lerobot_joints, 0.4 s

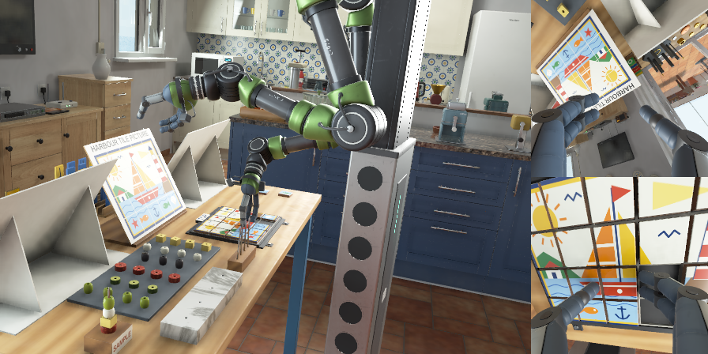R joints -14 -16 86 52 -75 78, 296 -57 26, -4 17 -99, 16 -97 -17, 52, tips 0 -36 146, 12 33 146, -12 34 146. L joints -3 -35 141 -51 -45 -89, 432 264 366, 75 -3 -66, 39 82 42, 53, tips 0 36 145, 12 -35 147, -12 -34 146. Torso joints 813. Base. Camera -377 1320 588, 40 -88 -26, -90 -43 9
{"right_j1.pos": -13.8, "right_j2.pos": -16.0, "right_j3.pos": 86.4, "right_j4.pos": 52.2, "right_j5.pos": -74.8, "right_j6.pos": 77.9, "right_grip.pos": 41, "right_thumb_x.pos": 0.0, "right_thumb_y.pos": -35.9, "right_thumb_z.pos": 145.7, "right_index_x.pos": 11.5, "right_index_y.pos": 33.0, "right_index_z.pos": 145.6, "right_middle_x.pos": -11.5, "right_middle_y.pos": 33.5, "right_middle_z.pos": 145.8, "left_j1.pos": -3.4, "left_j2.pos": -34.8, "left_j3.pos": 140.8, "left_j4.pos": -51.2, "left_j5.pos": -45.5, "left_j6.pos": -89.3, "left_grip.pos": 42, "left_thumb_x.pos": 0.0, "left_thumb_y.pos": 35.9, "left_thumb_z.pos": 145.4, "left_index_x.pos": 11.5, "left_index_y.pos": -34.9, "left_index_z.pos": 147.1, "left_middle_x.pos": -11.5, "left_middle_y.pos": -34.4, "left_middle_z.pos": 146.4, "t1.pos": 813.3, "forward.pos": 0.0, "left.pos": 0.0, "turn_left.pos": 0.0}

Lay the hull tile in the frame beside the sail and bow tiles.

{"right_j1.pos": -13.7, "right_j2.pos": -16.8, "right_j3.pos": 89.0, "right_j4.pos": 51.9, "right_j5.pos": -76.0, "right_j6.pos": 79.3, "right_grip.pos": 45, "right_thumb_x.pos": 0.0, "right_thumb_y.pos": -36.2, "right_thumb_z.pos": 145.8, "right_index_x.pos": 11.5, "right_index_y.pos": 38.6, "right_index_z.pos": 146.9, "right_middle_x.pos": -11.5, "right_middle_y.pos": 37.8, "right_middle_z.pos": 146.3, "left_j1.pos": -3.5, "left_j2.pos": -34.9, "left_j3.pos": 140.9, "left_j4.pos": -51.2, "left_j5.pos": -45.5, "left_j6.pos": -89.4, "left_grip.pos": 43, "left_thumb_x.pos": 0.0, "left_thumb_y.pos": 35.6, "left_thumb_z.pos": 145.4, "left_index_x.pos": 11.5, "left_index_y.pos": -35.5, "left_index_z.pos": 146.3, "left_middle_x.pos": -11.5, "left_middle_y.pos": -34.4, "left_middle_z.pos": 146.5, "t1.pos": 813.1, "forward.pos": 0.1, "left.pos": 0.1, "turn_left.pos": 0.0}
